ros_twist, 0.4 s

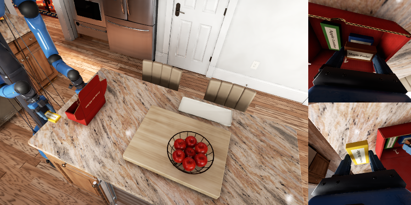R 445 -230 158, 42 0 -91, 0 100 0, 54. L 541 37 74, 32 0 -95, 1 100 0, 83. Base. Camera 1301 -685 1123, -22 63 -75, 93 37 4

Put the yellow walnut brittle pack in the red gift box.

right_twist: {linear: {x: 0.000, y: 0.000, z: 0.000}, angular: {x: 0.00, y: 0.00, z: 0.00}}
right_gripper: {position: 0.052}
left_twist: {linear: {x: 0.001, y: 0.000, z: -0.050}, angular: {x: 0.00, y: 0.01, z: 0.00}}
left_gripper: {position: 0.094}
cmd_vel: {linear: {x: 0.000, y: 0.000}, angular: {z: 0.000}}
